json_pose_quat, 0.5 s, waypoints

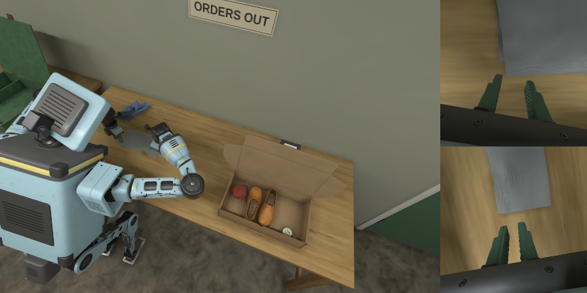R 416 -281 113, 20 29 -94, 98 -10 18, 16. L 431 -3 55, 0 0 -100, -33 -94 0, 36. Base. Camera -200 -740 1071, 60 11 -79, 26 -96 6
{"right": {"position": [0.416, -0.281, 0.113], "rotation": [0.040, -0.721, -0.669, -0.175], "gripper": 0.016}, "left": {"position": [0.431, -0.003, 0.055], "rotation": [0.001, -0.986, 0.167, 0.000], "gripper": 0.036}, "base": [0.000, 0.000, 0.000]}

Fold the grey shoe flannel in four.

{"left": {"position": [0.430, -0.010, 0.014], "rotation": [0.001, -0.999, 0.048, 0.002]}}
